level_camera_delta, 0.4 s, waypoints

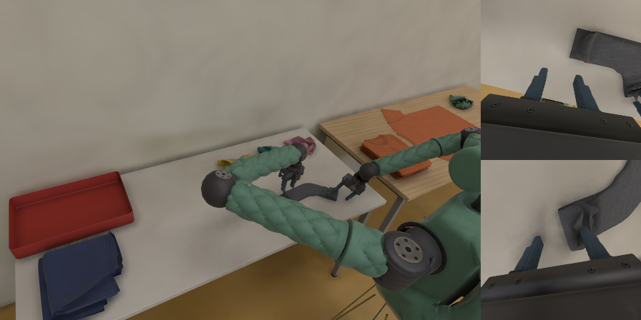R 635 1162 1150, -33 93 14, -85 -36 38, 66. L 314 1039 1055, 0 100 0, 84 0 54, 45. Base. Camera 1990, 6 65 76, 100 -9 0

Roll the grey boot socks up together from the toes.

R464505515494500487503 L500500500500500500500 B500500500
